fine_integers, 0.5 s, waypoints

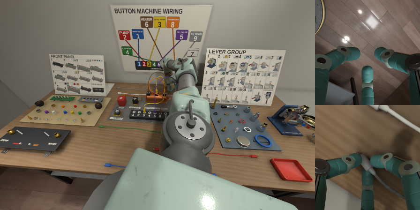R 206 -846 18, -20 -20 -96, 94 24 -25, 14, tips 0 -18 145, 11 7 146, -12 7 146. L 329 307 150, 0 30 -96, 0 96 30, 25, tips 0 20 147, 17 -10 147, -18 -10 147. Base. Head -70 42. Camera 52 -79 549, 25 -69 -68, -94 -35 0
20645,-84598,1776,-18612,-24426,4365,1418,0,-1771,14535,1125,674,14580,-1240,739,14585,32945,30686,14983,3,-31046,-4689,2457,0,1998,14683,1732,-1048,14691,-1781,-1041,14666,0,0,0,-12156,7408

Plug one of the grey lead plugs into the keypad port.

21043,-84485,3338,-18611,-24446,4333,16,0,-927,14193,131,32,13930,-152,88,13933,32948,30649,14991,4,-31038,-4693,2424,0,1988,14681,1778,-1090,14692,-1786,-1053,14662,0,1,2,-12144,7408
